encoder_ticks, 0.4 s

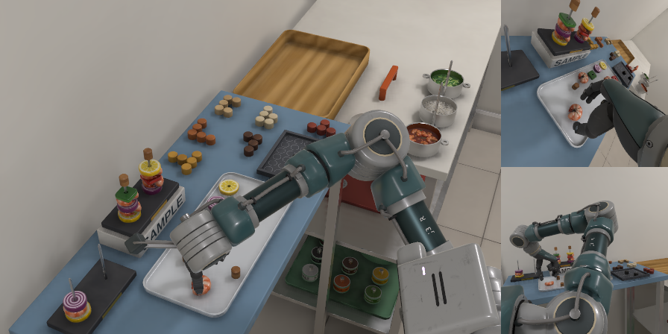R joints 128 25 -112 103 91 -101 124, 524 -83 50, 1 0 -100, 55 -83 1, 50, tips 15 15 124, 24 79 125, 6 80 126, -10 40 66, -21 39 59. Torso joints 456. Base. Camera 27 513 957, 42 -64 -65, -83 -55 0
3499,2329,773,3215,3088,899,3464,50,15,15,124,24,79,125,6,80,126,-10,40,66,-21,39,59,456,0,0,2048

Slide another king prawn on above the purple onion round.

3479,2330,764,3225,3070,912,3479,50,15,15,124,24,78,125,6,80,126,-10,40,65,-21,39,59,456,0,0,2048
